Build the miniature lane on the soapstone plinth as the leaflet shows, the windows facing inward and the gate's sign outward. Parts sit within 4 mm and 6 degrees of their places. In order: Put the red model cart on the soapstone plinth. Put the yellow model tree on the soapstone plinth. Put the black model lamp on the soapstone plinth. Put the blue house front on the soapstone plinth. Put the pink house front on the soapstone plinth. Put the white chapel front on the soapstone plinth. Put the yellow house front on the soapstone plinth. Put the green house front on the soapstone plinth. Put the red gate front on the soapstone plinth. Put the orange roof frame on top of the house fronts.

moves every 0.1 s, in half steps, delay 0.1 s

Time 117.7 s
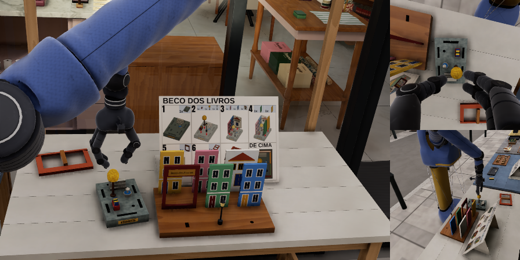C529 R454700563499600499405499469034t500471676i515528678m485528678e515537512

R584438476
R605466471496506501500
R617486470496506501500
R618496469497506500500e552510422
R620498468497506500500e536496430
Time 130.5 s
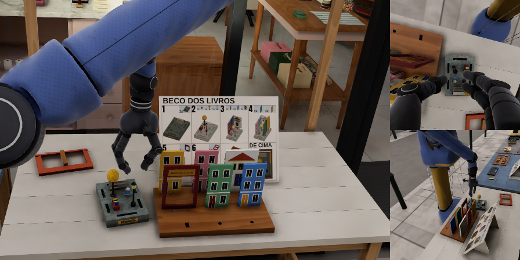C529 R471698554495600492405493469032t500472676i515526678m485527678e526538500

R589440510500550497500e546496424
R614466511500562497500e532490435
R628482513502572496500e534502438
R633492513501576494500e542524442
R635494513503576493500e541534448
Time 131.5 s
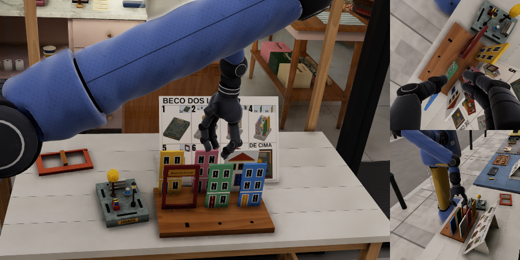C529 R534686562496600500437497578032t500472676i515526678m485527678e546542466

R609500510500562493500e514534505
R590506509498552494500
R569514507498540494500
R544522503499526496500
R519524499
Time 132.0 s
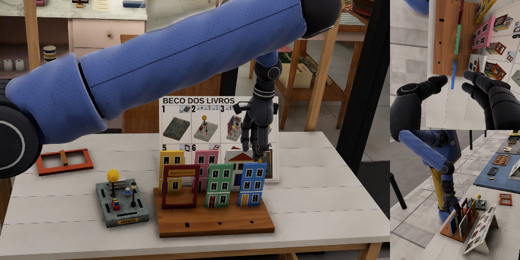C529 R558688565500600500480500598032t500472676i515526678m485527678e550549466

R503516498
hold
hold
hold
hold
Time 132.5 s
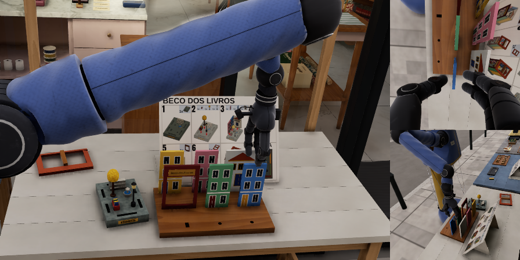C529 R560692565500600500483500598032t500472676i515526678m485527678e551553467

hold
R499510496t500504500i500494500m500494500
R499522496
R499530496t500504501i500494500m500494500
R500530497t500504501i500494500m500494500
R499524498t500505500i500494500m500494500
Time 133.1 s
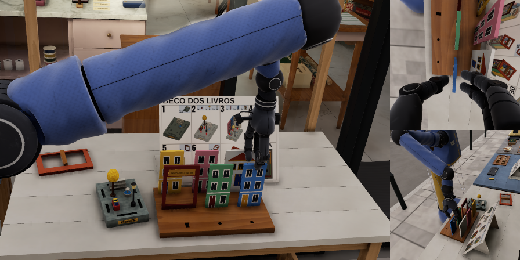C529 R560696565500600500483500598023t500476677i515521678m485521678e552556467

R498516497t500506500i500494500m500494500
R498506497t500506500i500494500m500494500
Rt500506500i500494500m500494500
Rt500506500i500494500m500494500
Rt500503499i500494499m500494499
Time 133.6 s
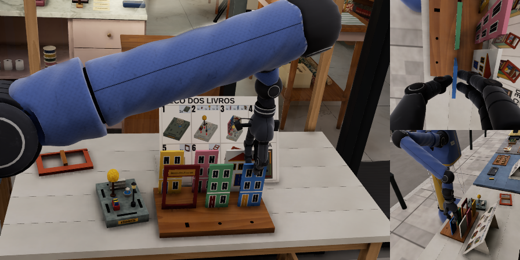C529 R560701565500600500482500598007t500484677i515513679m485513679e553559468

Rt500506497i500495498m500495498
Rt500517492i500487494m500488494
Rt500527486i500481490m500481490
R498496497t500529484i500479489m500479489
Ri500478489m500479489
Rt500528485
Rm500479490
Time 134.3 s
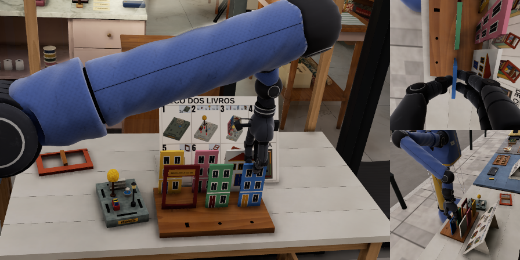C529 R560701565500600500482500598001t500486676i515510678m485510678e553559468

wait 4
R499494496
hold
hold
hold
R498484497
R498472497
R498468497
R498472497e494492509
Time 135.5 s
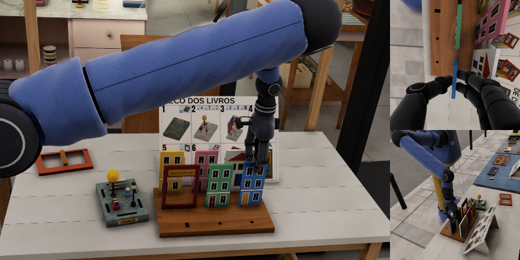C529 R560698565500600500482500598001t500486676i515510678m485510678e553557467

R498482497
hold
hold
hold
hold
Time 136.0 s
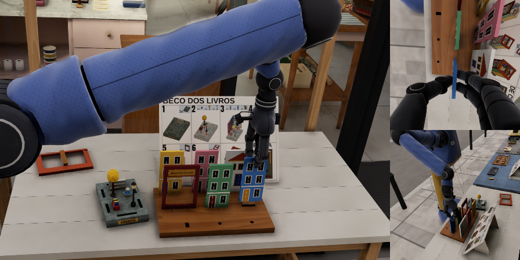C529 R560695565500600500482500598001t500486676i515510678m485510678e552555467

hold
R498478497
R498460497
R498436497
R498418497
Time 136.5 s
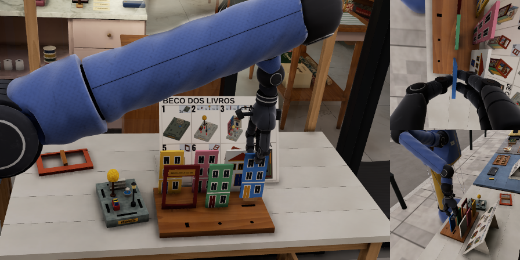C529 R560690565500600500482500598001t500486676i515510678m485510678e551552466

R499392498e478444494
R495378496e473434493
R485370496500494500500
R470372497500488500500
R435394495500474500500
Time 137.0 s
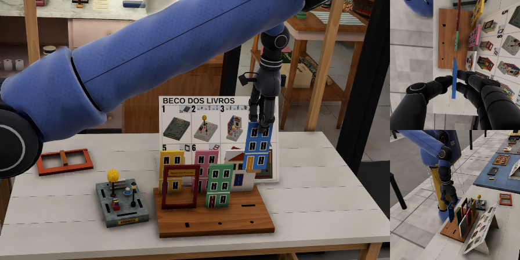C529 R558661565501600501480499598001t500486676i515510678m485510678e546536460

R399428494498460501500
R375462492498448501500e470458507
R366486493498444501500e473468514
R364496493500444500500e478478518
R365498491501444502500e481482521
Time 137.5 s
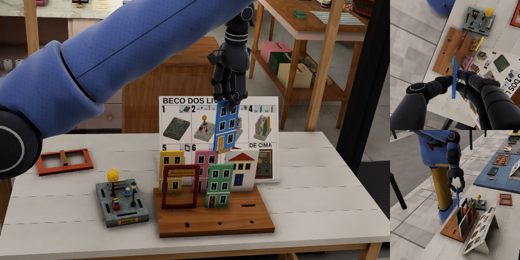C529 R530649563501600501443500582001t500486676i515510678m485510678e537522458

R361498492500442503500
R363498491500444503500
R361498492500444503500
R363498491501444504500e469482539
R363498491501442504500
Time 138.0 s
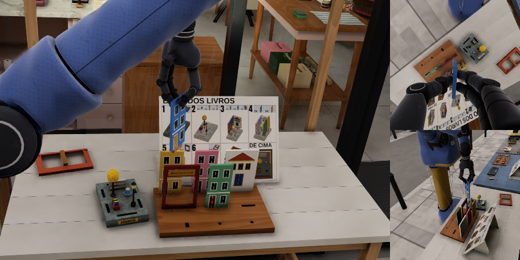C529 R495649561501600501410500544001t500486676i515510678m485510678e530515465

R361496492500442503500
R364496493500444503500
R362500494500444503500
R365510494501444504500e474516566
R373524495499446506500e475526575
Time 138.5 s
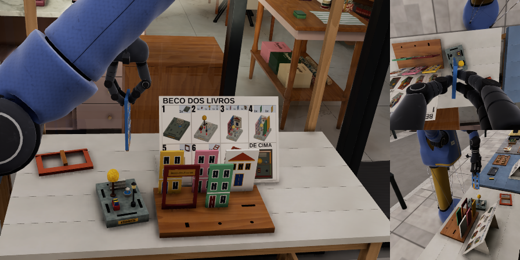C529 R459649560500600500400500493001t500486676i515510678m485510678e516507479

R407556501499458506500
R440584506500472503500
R473594507501486502500e516574573
R496586508502494503500e537588555
R509584506e530576545
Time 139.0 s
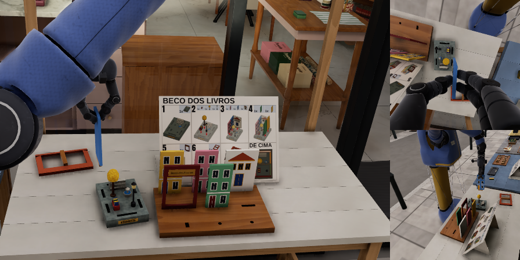C529 R441667561499600499406499465001t500486676i515510678m485510678e508515499

R509580506e511556542
R505576506
R505570506
R504558505
R504544502
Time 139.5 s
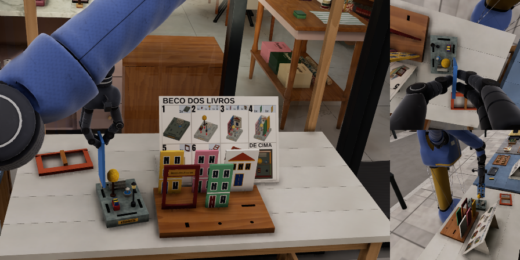C529 R443688563498600499406498465001t500486676i515510678m485510678e510529511

R503526500
R500514497
hold
hold
hold
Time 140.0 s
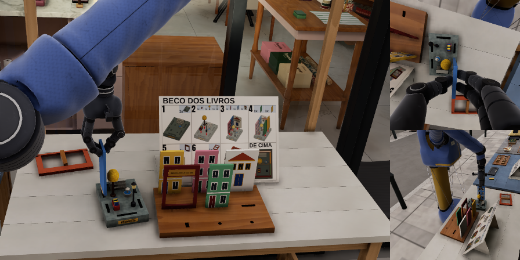C529 R444694564497600500406498465001t500486676i515510678m485510678e510533514

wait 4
R499498498
R499500498
R499502498
R499504498
R499504498
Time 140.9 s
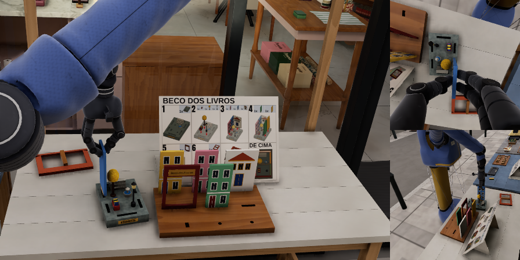C529 R444695564497600500406498465001t500486676i515510678m485510678e510534514

R498504497
R498506497
R498496497
hold
hold
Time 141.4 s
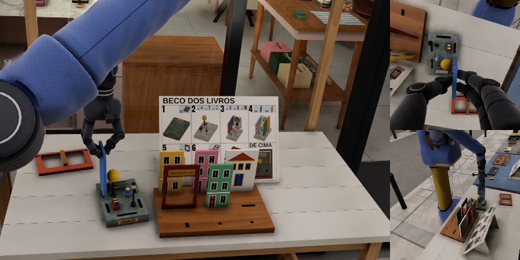C529 R444696564498600500406498465001t500486676i515510678m485510678e510534515

hold
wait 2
R498494497
R498492497
R499490498
R499492498
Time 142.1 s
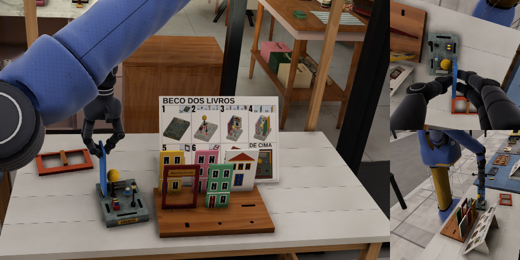C529 R444695564497600500406498465001t500486676i515510678m485510678e510534515

hold
R498496497
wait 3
R498496497
R496496495
hold
hold
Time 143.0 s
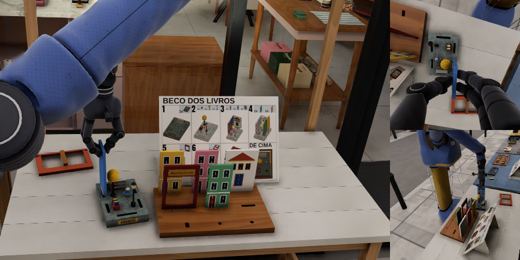C529 R444694564497600500406498465001t500486676i515510678m485510678e510534514

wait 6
R499498498
R499500498t500527486i500478488m500478489
R499502498
R498504497
R498504497
R498504497
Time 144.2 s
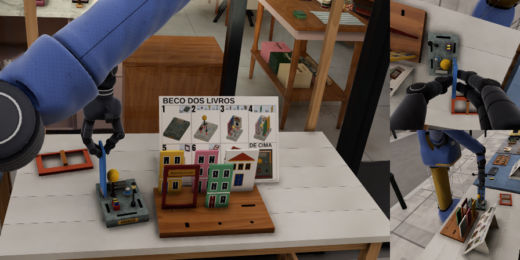C529 R444696564497600500406498465001t500486676i515510678m485510678e510534515

R499506498
R499508498
R498508497
R498506497
R498502497
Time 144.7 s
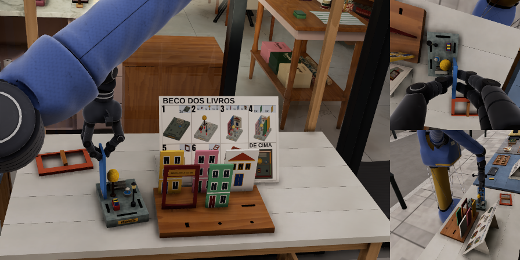C529 R444698564497600500406498465001t500486676i515510678m485510678e509536516

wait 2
Rt500515493i500487494m500488494
Rt500501500i500499500m500499500
Rt500499500i500501500m500501500
Rt500498500i500502500m500502500
Rt500497499i500503499m500503499
Rt500494500i500507500m500507500
Rt500494500i500507500m500507500
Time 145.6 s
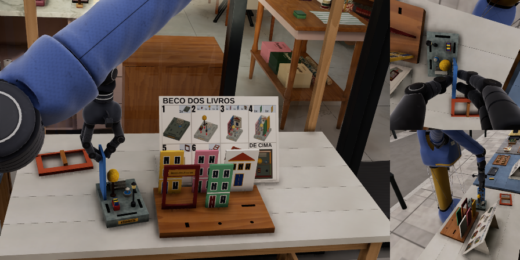C529 R444699564497600500406498465007t500483676i515513678m485513678e509536517

Rt500497500i500505500
Ri500502500m500502500
Rt500501500
hold
hold
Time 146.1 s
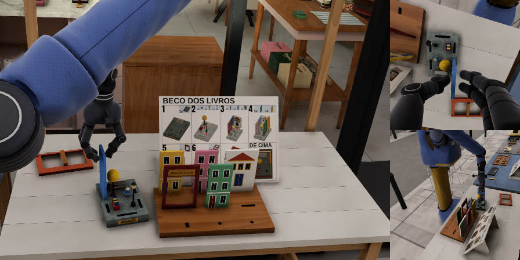C529 R444699564497600500406498465018t500479676i515519678m485519678e509536517

R499484498t500493500i500507500m500507500
R500468497500502500500
R512452499500510500500
R530448503500520500500
R563462509499540498500
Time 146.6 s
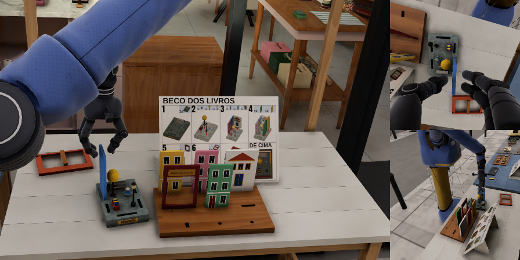C529 R445693564497600500405497468030t500473676i515525678m485526678e511533513

R594480514499560498500
R615492518499572498500
R620492519500576497500
R620492519500578497500
R619490518499578496500
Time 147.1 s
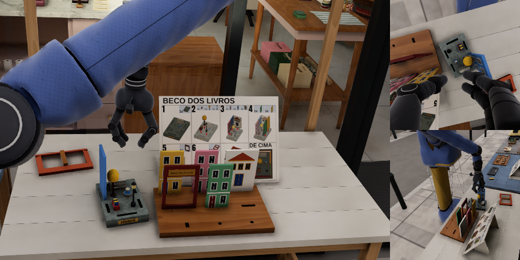C529 R469688569498600501402498520032t500472676i515526678m485526678e528538498

R620490519499578496500
R621490521499578496500
R619492518498576497500
R613492517498574497500
R601494516499566496500
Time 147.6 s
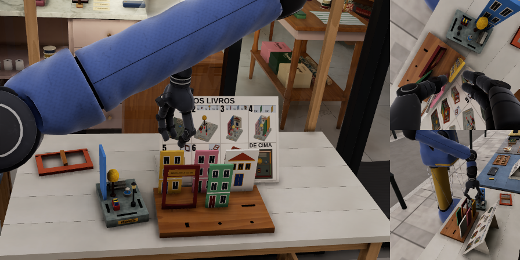C529 R501687574499600500439499579032t500472676i515526678m485526678e541549485

R587500514500556497500
R564510510500540497500
R546518506500530497500
R521520502500516497500
R506518498
